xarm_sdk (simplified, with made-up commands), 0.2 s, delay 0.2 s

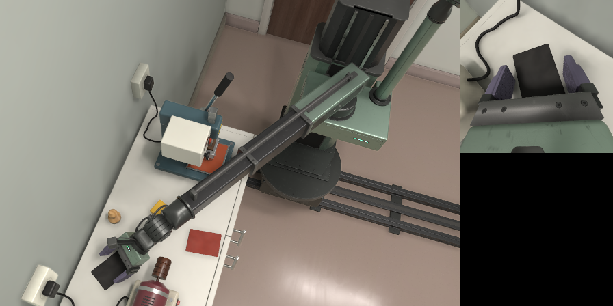R 879 -559 26, 64 -55 -53, -65 -76 0, 82. Base. Camera 1088 -268 1269, -48 -5 -87, -27 96 10
arm.set_servo_cartesian([879.0, -559.0, 25.7, -179.8, -58.1, -41.0])
arm.set_gripper_position(743)
base.move(0.0, 0.0, 0.0)

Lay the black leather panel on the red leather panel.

arm.set_servo_cartesian([881.0, -560.3, 20.8, -180.1, -56.2, -40.1])
base.move(0.0, 0.1, 0.0)
